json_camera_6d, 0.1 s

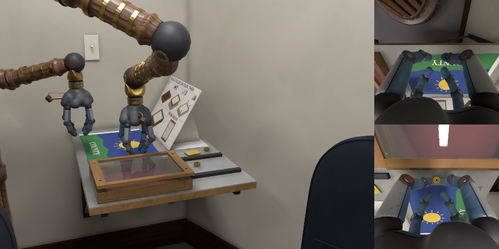R -199 95 1473, -1 96 29, -91 -13 39, 38, tips 0 -29 179, 29 0 179, 0 29 179, -29 0 179. L -451 25 1568, -1 96 28, -91 -13 40, 39, tips 0 30 179, 29 0 179, 0 -29 179, -30 0 179. Base. Camera 587, 1 -96 -29
{"right": {"position": [-0.199, 0.095, 1.473], "rotation": [-0.409, 0.255, -0.876, -0.912, -0.129, 0.389], "gripper": 0.038, "thumb": [0.000, -0.029, 0.179], "index": [0.029, 0.000, 0.179], "middle": [0.000, 0.029, 0.179], "ring": [-0.029, 0.000, 0.179]}, "left": {"position": [-0.451, 0.025, 1.568], "rotation": [-0.418, 0.253, -0.873, -0.909, -0.129, 0.397], "gripper": 0.039, "thumb": [0.000, 0.030, 0.179], "index": [0.029, 0.000, 0.179], "middle": [0.000, -0.029, 0.179], "ring": [-0.030, 0.000, 0.179]}, "base": [0.000, 0.000, 0.000]}

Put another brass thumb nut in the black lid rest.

{"right": {"position": [-0.199, 0.118, 1.479], "rotation": [-0.418, 0.254, -0.873, -0.909, -0.124, 0.399], "gripper": 0.039, "thumb": [0.000, -0.030, 0.179], "index": [0.030, 0.000, 0.179], "middle": [0.000, 0.028, 0.179], "ring": [-0.029, 0.000, 0.179]}, "left": {"position": [-0.451, 0.025, 1.568], "rotation": [-0.418, 0.253, -0.873, -0.909, -0.129, 0.397], "gripper": 0.040, "thumb": [0.000, 0.030, 0.179], "index": [0.030, 0.000, 0.179], "middle": [0.000, -0.029, 0.179], "ring": [-0.030, 0.000, 0.179]}, "base": [0.000, 0.000, 0.000]}
